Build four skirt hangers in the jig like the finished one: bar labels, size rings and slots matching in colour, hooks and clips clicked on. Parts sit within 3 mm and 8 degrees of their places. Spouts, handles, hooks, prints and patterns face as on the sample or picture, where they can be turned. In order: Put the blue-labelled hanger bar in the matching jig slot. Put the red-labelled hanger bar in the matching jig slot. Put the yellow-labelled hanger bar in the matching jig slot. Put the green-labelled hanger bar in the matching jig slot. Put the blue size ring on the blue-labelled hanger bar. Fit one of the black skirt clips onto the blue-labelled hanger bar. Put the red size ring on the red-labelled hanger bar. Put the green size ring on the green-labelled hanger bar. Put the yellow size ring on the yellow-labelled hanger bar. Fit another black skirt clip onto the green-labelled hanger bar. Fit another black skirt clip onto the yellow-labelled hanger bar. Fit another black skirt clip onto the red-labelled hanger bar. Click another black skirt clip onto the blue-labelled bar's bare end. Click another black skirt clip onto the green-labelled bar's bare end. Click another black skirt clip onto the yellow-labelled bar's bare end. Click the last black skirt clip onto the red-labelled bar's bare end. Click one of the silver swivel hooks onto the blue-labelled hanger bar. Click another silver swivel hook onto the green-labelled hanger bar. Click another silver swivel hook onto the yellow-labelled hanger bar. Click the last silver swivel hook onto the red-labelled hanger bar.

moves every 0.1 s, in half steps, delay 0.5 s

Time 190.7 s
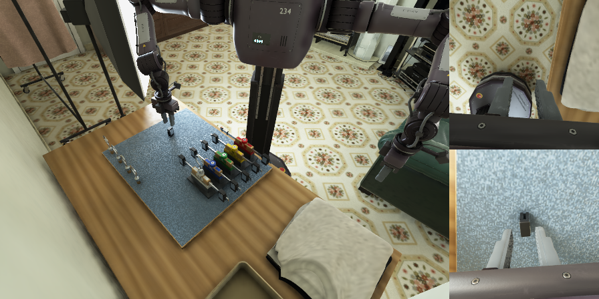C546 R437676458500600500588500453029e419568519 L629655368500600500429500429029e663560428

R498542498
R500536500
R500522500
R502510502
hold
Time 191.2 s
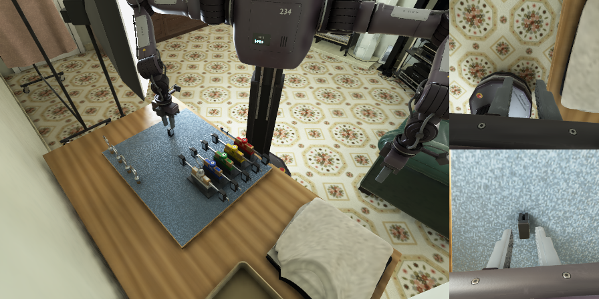C546 R437680457500600500589500454029e418568516 L629655368500600500429500429029e663560428

hold
R500498502500500500471
hold
hold
hold
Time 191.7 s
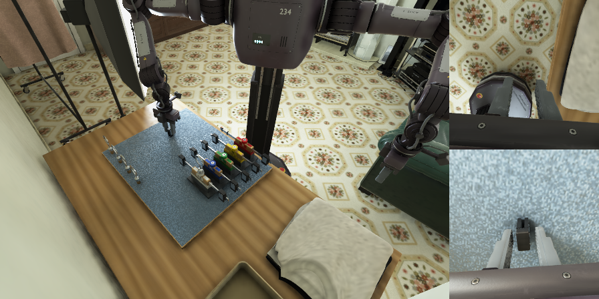C546 R437688457500600500589500454029e417569510 L629655368500600500429500429029e663560428

hold
hold
hold
hold
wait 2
R504488501500498500500
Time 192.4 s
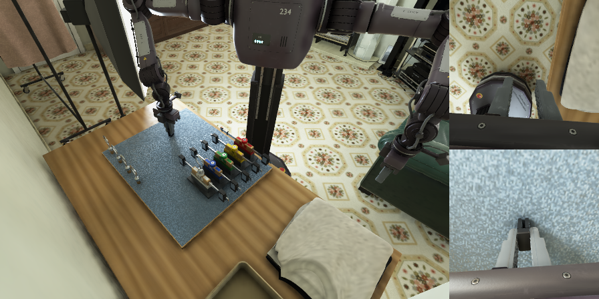C546 R437688457500600500589500454014e417569510 L629655368500600500429500429029e663560428

R508478500500496500500 L499498504
R523472499500486498500 L490500508
R542470496500476498500 L477502512
R557470493502470500500 L455504521
R563472491504464501500 L432506531
R565476491504464499500 L416508538
R567478494504464499500 L407510544
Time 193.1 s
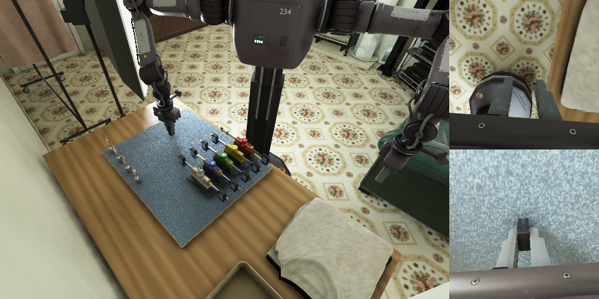C546 R439684457501600501591500459014e417569512 L628655368500600500429500429029e663560428

R567478494502462498500 L400510546e464492456
R565480491502464500500 L402510547e455490450
R565480491504464501500 L402512547e448496446
R567482492504464499500 L403514545e442504445
R567484492502464498500 L403512545e434504445
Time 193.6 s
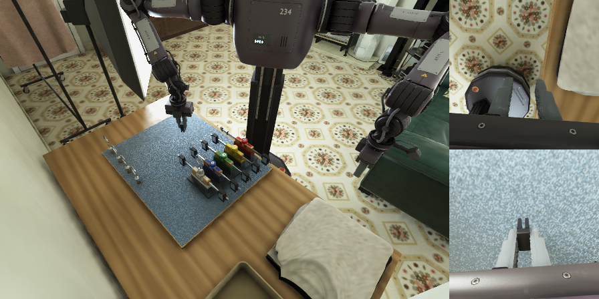C546 R455677454500600503599500487014e416569504 L611657375500600500429500429029e660560424

R565484491502464500500 L403512545e426508446
R565484493504464503500 L402514547e415510447
R567484492504462501500 L402516547e406514452
R567486492502462500500e555492395 L405516545e405518457
R565490491502464502500e563482395 L405516543e403522467
